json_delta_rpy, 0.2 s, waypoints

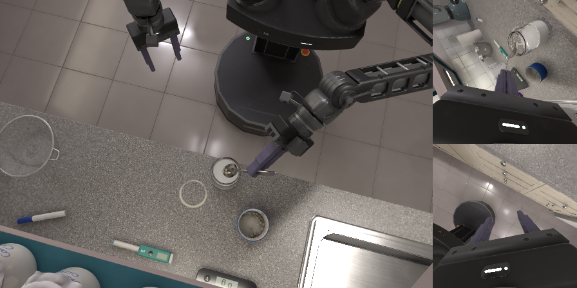R 432 -329 159, 14 11 -98, 65 -76 0, 66. L 670 -29 194, 73 -48 -49, -1 71 -70, 2. Camera 799 -90 968, -21 -5 -98, -25 97 0

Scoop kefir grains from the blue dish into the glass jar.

{"right": {"position": {"x": 0.1, "y": -0.2, "z": 0.0}}, "left": {"position": {"x": -0.7, "y": -14.4, "z": 9.9}, "rotation": {"roll": 8.9, "pitch": -0.2, "yaw": 0.0}, "grip": 0.00}}
